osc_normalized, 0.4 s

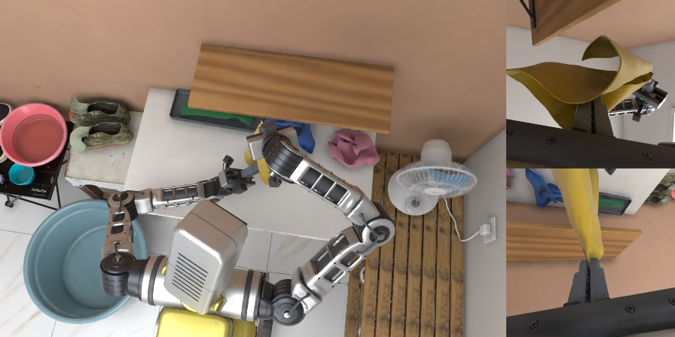R 443 -100 1280, 61 29 -74, -43 90 0, 3. L 424 -89 1057, 28 -69 67, -25 62 74, 2. Base. Camera -19 -168 2320, 32 7 -94, 16 -99 -2

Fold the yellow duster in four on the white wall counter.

[-0.009, -0.011, -0.019, 0.027, 0.034, -0.079, 0.92, -0.006, 0.047, -0.011, 0.080, -0.047, -0.014, 0.93, 0.000, 0.000, 0.000]
